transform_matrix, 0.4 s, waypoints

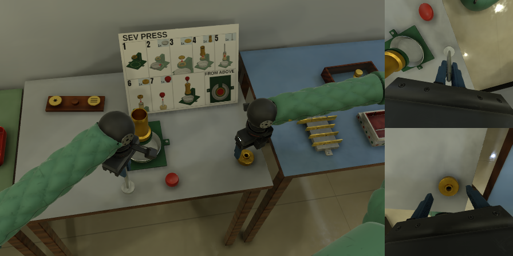R 544 -259 60, 0 0 -100, -4 -100 0, 80. L 620 149 163, 0 0 -100, -54 84 0, 13. Camera 139 275 1085, 46 -33 -82, -51 -86 6
right matrix: 0.999 -0.038 -0.002 0.544 -0.038 -0.999 0.000 -0.259 -0.002 0.000 -1.000 0.060; gripper: 0.080
left matrix: -0.843 -0.538 -0.001 0.620 -0.538 0.843 -0.001 0.149 0.002 0.000 -1.000 0.163; gripper: 0.013

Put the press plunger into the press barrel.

right matrix: 0.999 -0.038 -0.002 0.544 -0.038 -0.999 0.001 -0.260 -0.002 -0.001 -1.000 0.059
left matrix: -0.760 -0.649 -0.004 0.635 -0.649 0.760 0.000 0.135 0.003 0.003 -1.000 0.301; gripper: 0.000
